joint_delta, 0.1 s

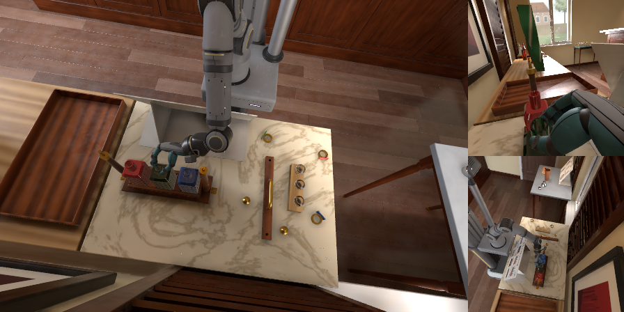R joints 13 31 17 112 95 -65 20, 511 -159 168, 65 -40 -64, -52 -86 0, 19, tips 13 22 104, 17 53 105, 3 54 105. Torso joints 574. Base. Camera 705 44 802, -39 2 -92, -13 99 8

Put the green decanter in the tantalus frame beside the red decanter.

R500496501501503500496485t502519494i499488496m500492497
